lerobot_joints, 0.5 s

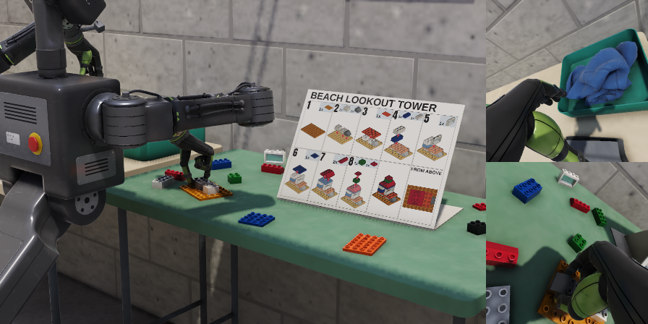R joints 90 20 -100 118 53 -100 118, 430 -44 25, 1 -1 -100, 94 -35 1, 15, tips 15 27 124, 15 68 125, 6 45 62, -10 43 56, -22 42 51. L joints 97 75 -63 108 71 -99 49, 451 414 249, 0 0 -100, -92 -39 0, 96, tips 15 12 123, 21 -106 124, 4 -106 125, -13 -107 122, -28 -104 102. Torso joints 288. Base. Camera -941 -1349 564, 74 62 -25, 64 -77 -1
{"right_j1.pos": 90.5, "right_j2.pos": 20.4, "right_j3.pos": -99.8, "right_j4.pos": 117.9, "right_j5.pos": 52.9, "right_j6.pos": -99.6, "right_j7.pos": 117.7, "right_grip.pos": 15, "right_thumb_x.pos": 15.1, "right_thumb_y.pos": 27.3, "right_thumb_z.pos": 123.7, "right_index_x.pos": 14.6, "right_index_y.pos": 68.4, "right_index_z.pos": 125.3, "right_middle_x.pos": 6.3, "right_middle_y.pos": 45.4, "right_middle_z.pos": 62.3, "right_ring_x.pos": -10.1, "right_ring_y.pos": 43.1, "right_ring_z.pos": 55.6, "right_little_x.pos": -22.1, "right_little_y.pos": 42.1, "right_little_z.pos": 50.6, "left_j1.pos": 97.5, "left_j2.pos": 74.6, "left_j3.pos": -63.1, "left_j4.pos": 107.8, "left_j5.pos": 71.5, "left_j6.pos": -99.4, "left_j7.pos": 48.8, "left_grip.pos": 100, "left_thumb_x.pos": 15.0, "left_thumb_y.pos": 12.0, "left_thumb_z.pos": 123.1, "left_index_x.pos": 21.1, "left_index_y.pos": -105.7, "left_index_z.pos": 124.2, "left_middle_x.pos": 4.0, "left_middle_y.pos": -106.2, "left_middle_z.pos": 125.3, "left_ring_x.pos": -12.5, "left_ring_y.pos": -106.9, "left_ring_z.pos": 121.5, "left_little_x.pos": -28.1, "left_little_y.pos": -104.4, "left_little_z.pos": 102.2, "t1.pos": 288.2, "forward.pos": 0.0, "left.pos": 0.0, "turn_left.pos": 0.0}

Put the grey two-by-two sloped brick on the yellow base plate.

{"right_j1.pos": 90.5, "right_j2.pos": 20.4, "right_j3.pos": -99.8, "right_j4.pos": 117.9, "right_j5.pos": 52.9, "right_j6.pos": -99.5, "right_j7.pos": 117.7, "right_grip.pos": 23, "right_thumb_x.pos": 14.9, "right_thumb_y.pos": 21.3, "right_thumb_z.pos": 123.8, "right_index_x.pos": 14.4, "right_index_y.pos": 73.7, "right_index_z.pos": 125.5, "right_middle_x.pos": 6.3, "right_middle_y.pos": 44.6, "right_middle_z.pos": 62.9, "right_ring_x.pos": -10.2, "right_ring_y.pos": 43.3, "right_ring_z.pos": 55.5, "right_little_x.pos": -21.5, "right_little_y.pos": 41.6, "right_little_z.pos": 51.0, "left_j1.pos": 97.5, "left_j2.pos": 74.6, "left_j3.pos": -63.1, "left_j4.pos": 107.8, "left_j5.pos": 71.5, "left_j6.pos": -99.4, "left_j7.pos": 48.8, "left_grip.pos": 100, "left_thumb_x.pos": 15.0, "left_thumb_y.pos": 12.0, "left_thumb_z.pos": 123.1, "left_index_x.pos": 21.1, "left_index_y.pos": -105.7, "left_index_z.pos": 124.2, "left_middle_x.pos": 4.0, "left_middle_y.pos": -106.2, "left_middle_z.pos": 125.3, "left_ring_x.pos": -12.5, "left_ring_y.pos": -106.9, "left_ring_z.pos": 121.5, "left_little_x.pos": -28.1, "left_little_y.pos": -104.4, "left_little_z.pos": 102.2, "t1.pos": 288.2, "forward.pos": 0.0, "left.pos": 0.0, "turn_left.pos": 0.0}
